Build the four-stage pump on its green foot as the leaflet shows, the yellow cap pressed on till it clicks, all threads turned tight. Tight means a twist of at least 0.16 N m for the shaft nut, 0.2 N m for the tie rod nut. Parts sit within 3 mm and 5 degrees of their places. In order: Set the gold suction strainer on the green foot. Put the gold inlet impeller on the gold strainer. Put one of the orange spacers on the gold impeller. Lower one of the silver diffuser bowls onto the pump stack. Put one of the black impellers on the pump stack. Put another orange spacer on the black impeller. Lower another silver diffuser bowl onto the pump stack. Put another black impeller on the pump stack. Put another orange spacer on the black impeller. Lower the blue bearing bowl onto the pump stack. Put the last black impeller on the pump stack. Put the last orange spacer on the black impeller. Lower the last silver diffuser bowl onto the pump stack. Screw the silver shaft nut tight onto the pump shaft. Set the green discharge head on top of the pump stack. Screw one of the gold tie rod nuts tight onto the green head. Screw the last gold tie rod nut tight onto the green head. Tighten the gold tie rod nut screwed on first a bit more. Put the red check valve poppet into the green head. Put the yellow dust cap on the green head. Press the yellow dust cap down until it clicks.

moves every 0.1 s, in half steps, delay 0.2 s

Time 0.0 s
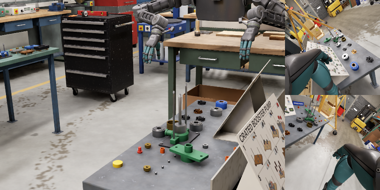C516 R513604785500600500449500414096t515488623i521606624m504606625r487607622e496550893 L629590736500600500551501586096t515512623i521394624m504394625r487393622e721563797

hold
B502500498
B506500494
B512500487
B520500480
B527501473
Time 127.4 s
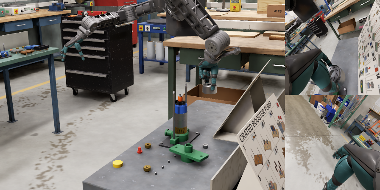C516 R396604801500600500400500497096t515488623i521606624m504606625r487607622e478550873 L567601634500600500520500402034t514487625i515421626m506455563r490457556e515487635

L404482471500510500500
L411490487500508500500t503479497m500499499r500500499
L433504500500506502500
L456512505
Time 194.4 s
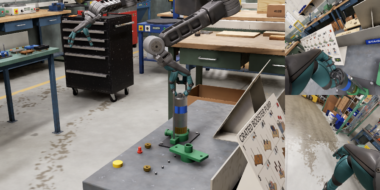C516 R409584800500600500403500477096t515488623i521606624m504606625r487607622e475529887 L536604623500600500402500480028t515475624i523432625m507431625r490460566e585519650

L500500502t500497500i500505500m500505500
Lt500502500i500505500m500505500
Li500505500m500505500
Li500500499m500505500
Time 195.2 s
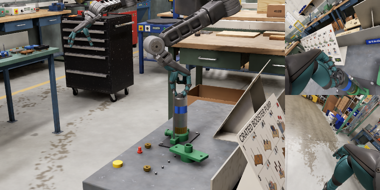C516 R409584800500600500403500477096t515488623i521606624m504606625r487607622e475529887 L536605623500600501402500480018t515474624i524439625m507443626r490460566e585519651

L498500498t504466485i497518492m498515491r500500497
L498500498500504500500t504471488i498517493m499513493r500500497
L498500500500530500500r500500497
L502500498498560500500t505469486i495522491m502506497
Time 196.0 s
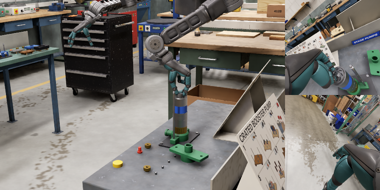C516 R409584800500600500403500477096t515488623i521606624m504606625r487607622e475529887 L536605624500600501402500520003t512465622i521439626m505455619r490459559e586514650

L484498488499552504500t509471483i496522490m498516491
Lt506475485m498519490r500499499
Li496519491m499518490r500499499
Lt504478487m499516491
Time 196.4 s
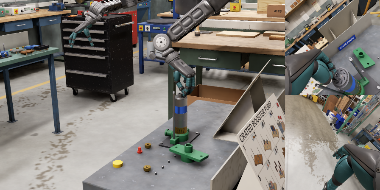C516 R410584799500600500403500477096t515488623i521606624m504606625r487607622e475529886 L540605624503600500419502559000t516449617i522449623m505452622r490458557e588504650

Lt504479488i495519492
Lt502491495i498509495m500504496r500501502
L476498499t500519506i501489501m501484502r500501505
Lt499540508i501473501m501472503r500503507
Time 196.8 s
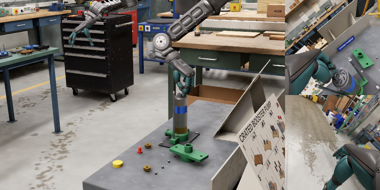C516 R410584799500600500403500477096t515488623i521606624m504606625r487607622e475529887 L539605623502600500419502559000t516447617i524448625m505453623r490457556e588503650

Lt499546508i500476501m501470502r500502507
L480496500t500555507i500476500r500501505
L476496509t503558504i498490499m500490500r500500503
L481486514t503561502i499496500
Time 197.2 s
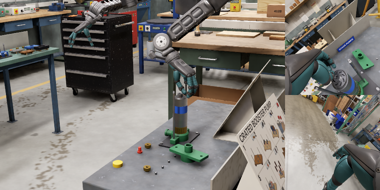C516 R411584799500600500403500477096t515488623i521606624m504606625r487607622e475529887 L540605622503600499419503559014t513453617i525424626m506424625r490460564e588503650

L486472515505502505500t505558500
L510464502502502498500t507517498
L523452491502506498500t501484503
L518440473500518500500t501478504
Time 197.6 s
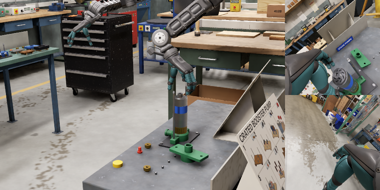C516 R409583800499600500403500477096t515488623i521606624m504606625r487607622e475529887 L538601624500600501420500560079t516512621i524418626m506419625r490460566e588499650

L512432455500528500500t500484502
L515434442500534500500t499492500
L516440436500538500500
L516452434500540500500
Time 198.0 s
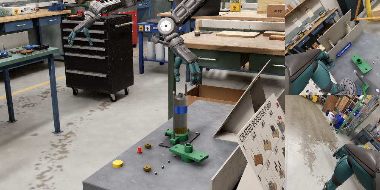C516 R409584800500600500403500477096t515488623i521606624m504606625r487607622e475529887 L541589617501600501429500571058t517491625i524418626m506418625r490460566e589484653

L514462434500540500500
L513476431500540500500
L511486433500540500500
L508504434500540500500
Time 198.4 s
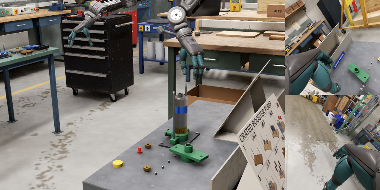C516 R409584800500600500403500477096t515488623i521606624m504606625r487607622e475529887 L544580604501600501452500588055t516488624i524418626m506418625r490460566e592472658

L505518438500540502500
L504536446500540502500
L502546453498540502500
L498556463498540500500
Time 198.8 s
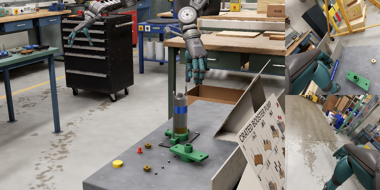C516 R409584800500600500403500477096t515488623i521606624m504606625r487607622e475529887 L545581590501600501478499598055t516488624i524418626m506418625r490460566e593472658

L497562469500540500500
L495568474500540502500
L494570480500540502500
L493576486500540502500
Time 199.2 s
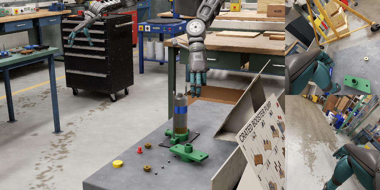C516 R409584800500600500403500477096t515488623i521606624m504606625r487607622e475529887 L545593583501600501507499600055t516488624i524418626m506418625r490460566e592480655

L492582488500540500500
L490592490500540500500
L488598491500538502500
L487606495500528502500
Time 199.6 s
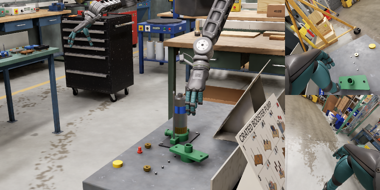C516 R409584800500600500403500477096t515488623i521606624m504606625r487607622e475529887 L543609580501600501535499594055t516488624i524418626m506418625r490460566e590493651

L488606499498516500500
L490588500498508500500
L490562498
L495532495
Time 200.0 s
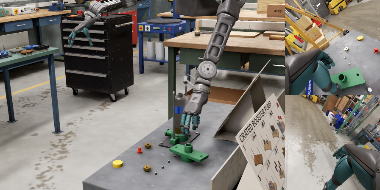C516 R409584800500600500403500477096t515488623i521606624m504606625r487607622e475529887 L541630580501600501551499586055t516488624i524418626m506418625r490460566e589514651

hold
hold
hold
hold
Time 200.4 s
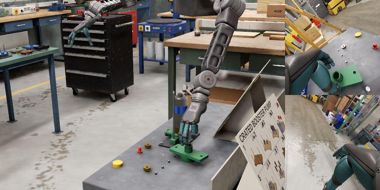C516 R409584800500600500403500477096t515488623i521606624m504606625r487607622e475529887 L540636580500600500551500586055t516488624i524418626m506418625r490460566e588523652

L500524498t499495500i500506500m500506500
L500544498t499489500i500512500m500512500
L498544502t500489500i500512500m500512500
L498522500t500490500i500513500m500512500
Lt500490500i500506500
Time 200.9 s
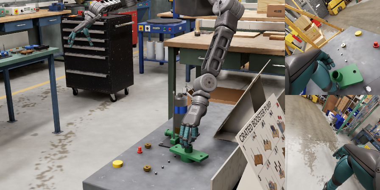C516 R409584799500600500403500477096t515488623i521606624m504606625r487607622e475529887 L540640579500600500551500586045t515484624i524424626m506424626r490460566e587528653

Lt500490500i500507500m500500499
Lt500500499i499503499m500502499
Lt501493497i499507497m500506497r500499498
Lt501488496i498509497m500510497r500500497
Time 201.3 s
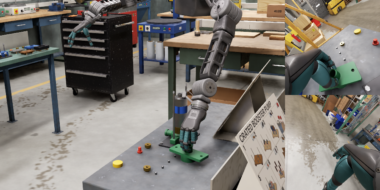C516 R409584799500600500403500477096t515488623i521606624m504606625r487607622e475529887 L540643579500600500551500586024t515473625i524434626m506433626r490460566e585531653

Lm500508498r500500497
Lt501487497i499509498m500508498r500500497
Lr500500497
Lr500500497
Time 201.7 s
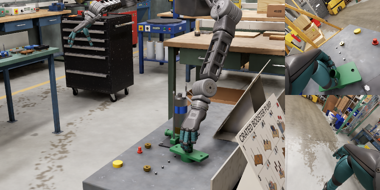C516 R409584800500600500403500477096t515488623i521606624m504606625r487607622e475529887 L540643579500600500551500586022t515473624i524436625m506435625r490460563e585531653

Lt501486496r500499497
L500496500
L502476500r500499497
L504448501
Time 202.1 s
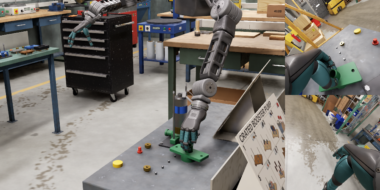C516 R409584800500600500403500477096t515488623i521606624m504606625r487607622e475529887 L540643579500600500551500586022t515473624i524436625m506436625r490459559e585531653

L511412498500502500500t502484495i498509497m499508496r500499498
L515390499500504500500t502483495i498510497m499509496
L514420509500508500500t501491497i499506498m500506498r500499500
L514452513500510500500t498510505i501494503m501495504r500502510
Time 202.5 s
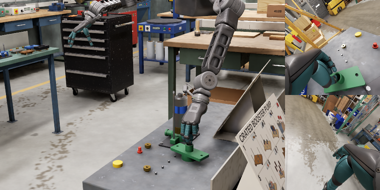C516 R409584800500600500403500477096t515488623i521606624m504606625r487607622e475529887 L541634579500600500552500586004t516462621i523443623m506442623r490458556e588521651

Re502500500 L514472513500514500500t499508504i501496502m500495503r500502509e488452497
Re500498500 L511468506500514500500t500497500i500501500m500501500r500501504e478450497
L507478506502510500500t500504502i500497501m500498501r500500503e480466498
Lr500500502e490482500
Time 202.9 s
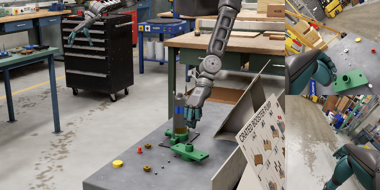C516 R409584800500600500403500477096t515488623i521606624m504606625r487607622e475529887 L544621580500600499557500582007t515463623i523442625m506441624r490460564e589505650

Lt499507502
hold
L500500500
L500496500t500506500i500494500m500494500
